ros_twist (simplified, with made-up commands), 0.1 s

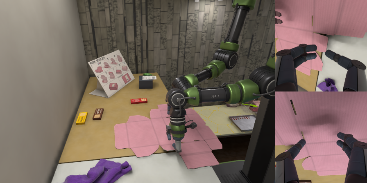R 517 -96 46, 9 0 -100, 0 100 0, 84, tips 0 -51 146, 12 50 147, -12 50 147. L 583 135 67, 0 -36 -93, -1 93 -36, 19, tips 0 19 129, 12 -18 130, -12 -18 131. Base. Camera 809 766 643, -11 -90 -43, -99 14 -4

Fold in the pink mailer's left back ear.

right_twist: {linear: {x: 0.004, y: 0.009, z: -0.028}, angular: {x: 0.00, y: 0.00, z: 0.00}}
right_gripper: {position: 0.085}
right_thumb: {thumb_x: 0.000, thumb_y: 0.000, thumb_z: 0.000}
right_index: {index_x: 0.000, index_y: 0.000, index_z: 0.000}
right_middle: {middle_x: 0.000, middle_y: 0.000, middle_z: 0.000}
left_twist: {linear: {x: 0.003, y: 0.000, z: -0.060}, angular: {x: -0.13, y: 0.02, z: -0.01}}
left_gripper: {position: 0.020}
left_thumb: {thumb_x: 0.000, thumb_y: 0.000, thumb_z: 0.000}
left_index: {index_x: 0.000, index_y: 0.000, index_z: 0.000}
left_middle: {middle_x: 0.000, middle_y: 0.000, middle_z: 0.000}
cmd_vel: {linear: {x: 0.004, y: 0.000}, angular: {z: 0.00}}
